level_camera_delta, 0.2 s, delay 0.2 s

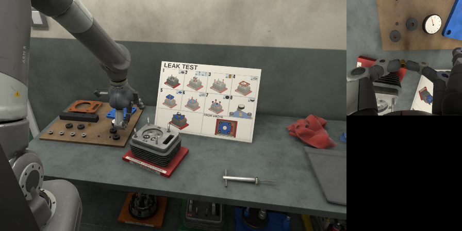R -189 538 834, 2 99 13, 17 -13 98, 8, tips 0 -19 157, 30 109 169, 0 12 160, -30 110 168. Base. Camera 622, 0 52 86, 100 0 0

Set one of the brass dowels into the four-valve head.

R574431465500494500492t500503499i500497502m500495497r500493503 B500500500
